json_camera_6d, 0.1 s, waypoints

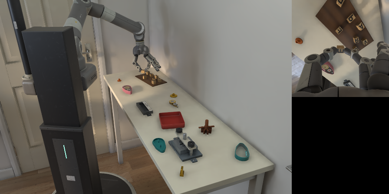R -21 -201 1919, 10 90 43, 96 2 -26, 19, tips 0 -22 175, 30 113 166, 0 20 178, -30 113 166. Base. Camera 749, -5 -90 -43
{"arm": {"position": [-0.021, -0.201, 1.919], "rotation": [0.244, -0.440, 0.864, 0.964, 0.017, -0.264], "gripper": 0.019, "thumb": [0.000, -0.022, 0.175], "index": [0.030, 0.113, 0.166], "middle": [0.000, 0.020, 0.178], "ring": [-0.030, 0.113, 0.166]}, "base": [0.000, 0.000, 0.000]}

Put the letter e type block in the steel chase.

{"arm": {"position": [-0.023, -0.161, 1.838], "rotation": [0.108, -0.436, 0.893, 0.988, -0.050, -0.144], "gripper": 0.004, "thumb": [0.000, -0.013, 0.172], "index": [0.030, 0.103, 0.173], "middle": [0.000, 0.007, 0.173], "ring": [-0.030, 0.103, 0.173]}, "base": [0.000, 0.000, 0.000]}
